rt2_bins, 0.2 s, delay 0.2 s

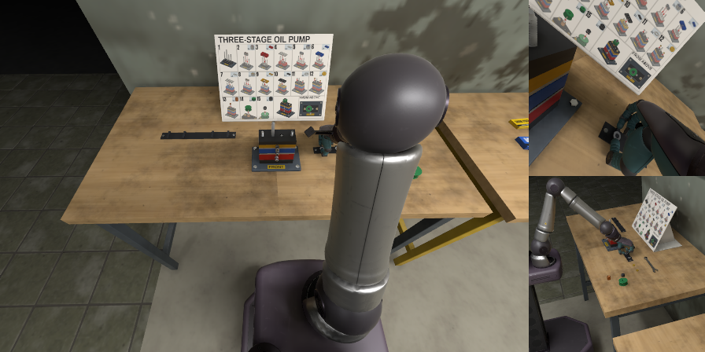R 552 -46 4, 0 0 -100, 100 4 0, 10, tips 18 29 106, 18 64 107, 6 44 75, -10 40 66, -21 39 60. Camera 13 155 594, 57 1 -82, 2 -100 0

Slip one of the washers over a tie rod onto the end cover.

0 128 128 128 128 128 128 248 128 128 128 128 128 128 128 128 128 128 128 128 128 128 128
